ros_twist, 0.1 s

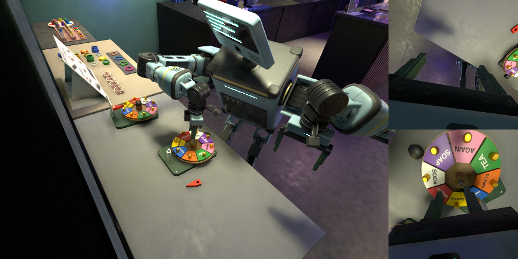R 422 -84 102, 3 -7 -100, 72 70 -3, 44. L 457 329 265, 0 0 -100, 0 -100 0, 110. Base. Camera 1009 329 740, -62 -43 -65, -60 80 5

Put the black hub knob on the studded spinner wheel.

right_twist: {linear: {x: -0.130, y: 0.010, z: -0.007}, angular: {x: 0.04, y: 0.04, z: 0.69}}
right_gripper: {position: 0.044}
left_twist: {linear: {x: 0.000, y: 0.000, z: 0.000}, angular: {x: 0.00, y: 0.00, z: 0.00}}
left_gripper: {position: 0.110}
cmd_vel: {linear: {x: 0.000, y: 0.000}, angular: {z: 0.00}}
